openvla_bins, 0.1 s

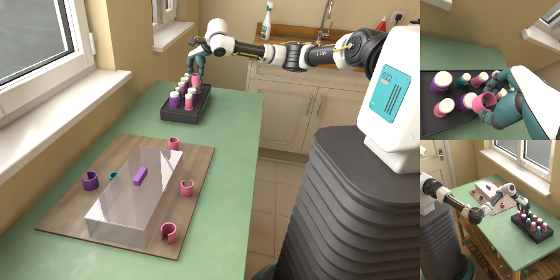R -59 -273 1198, -4 83 55, -64 -44 62, 31, tips 15 22 124, 24 68 126, 6 69 125, -10 43 56, -22 42 51. Base. Camera 616, 5 -83 -55

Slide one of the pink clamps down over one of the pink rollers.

129 117 144 128 135 133 42 128 128 128 128 128 128 128 128 128 128 128 128 128 128 128 128 128 128
